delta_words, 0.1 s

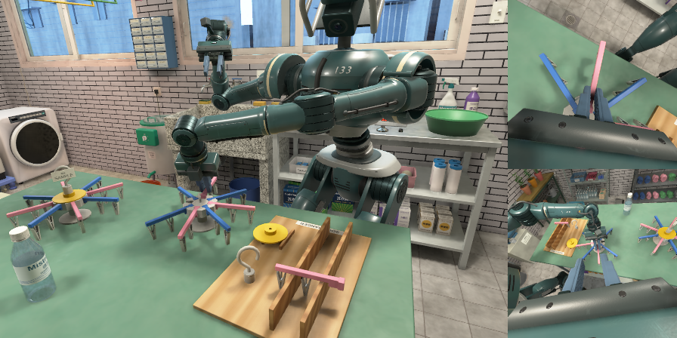R -133 71 1022, -4 61 -79, -100 0 5, 30. L -153 375 811, 7 91 41, 99 0 -16, 9. Base. Camera 462, -1 37 93, 100 4 0

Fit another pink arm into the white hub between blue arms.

L down 5 close 9 B500500500
